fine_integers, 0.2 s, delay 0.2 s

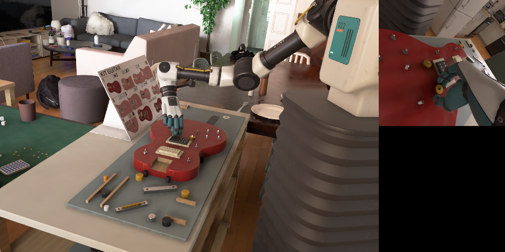R 406 -414 69, 0 0 -100, -15 99 0, 27, tips 15 26 124, 24 68 125, 7 67 125, -10 40 66, -22 39 60. Base. Camera 611 739 604, -20 -90 -40, -98 18 9
40590,-41416,6889,-2284,31317,20,2699,1469,2559,12397,2382,6812,12506,653,6703,12479,-961,4034,6636,-2166,3888,5997,0,0,0

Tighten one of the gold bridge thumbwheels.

40593,-41433,6836,-2265,31328,-3,1496,1484,3244,12398,2386,5981,12515,656,6448,12513,-961,4034,6644,-2152,3889,6006,7,-3,-5
